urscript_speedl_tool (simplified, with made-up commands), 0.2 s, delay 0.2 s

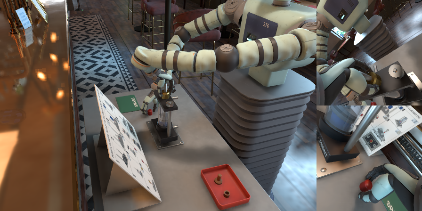R -33 733 1020, 0 100 -1, -79 0 -61, 38, tips 13 14 104, 20 64 105, 6 65 105. L 35 530 873, 0 100 0, -79 0 -61, 28, tips 13 -19 104, 21 -60 106, 5 -60 106. Base. Camera 750, 1 56 83, 100 -1 0

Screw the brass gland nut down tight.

right: speedl(in_tool([0.000, 0.000, 0.000, 0.00, 0.00, 0.00]), a=5)
right: rq_move(135)
right: set_thumb([0.000, 0.000, 0.000])
right: set_index([0.000, 0.000, 0.000])
right: set_middle([0.000, 0.000, 0.000])
left: speedl(in_tool([0.000, -0.001, 0.004, -0.02, 0.01, -0.64]), a=5)
left: rq_move(148)
left: set_thumb([-0.001, 0.013, 0.001])
left: set_index([0.001, -0.011, 0.000])
left: set_middle([0.000, -0.009, 0.003])
set_base([0.000, 0.000, 0.00])
